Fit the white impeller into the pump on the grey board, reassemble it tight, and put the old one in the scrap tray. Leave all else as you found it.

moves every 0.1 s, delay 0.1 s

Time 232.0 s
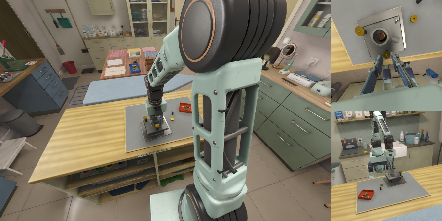C544 R490631355500600500593500536029e521507293

R499500509
R497500508
R496500504501497500500
R498500500501478500500
R499500499500457500500
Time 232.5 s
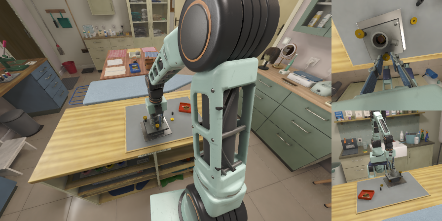C544 R490631357500600500591500541029e521507295

R500500500500448500500
R500500500500451500500
R500500500500470500500
R500500500500489500500
hold
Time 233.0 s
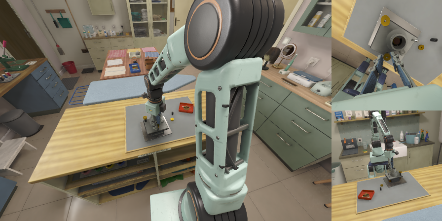C544 R490631357500600500541500591029e523508297

hold
R500500500500500500485
hold
hold
hold
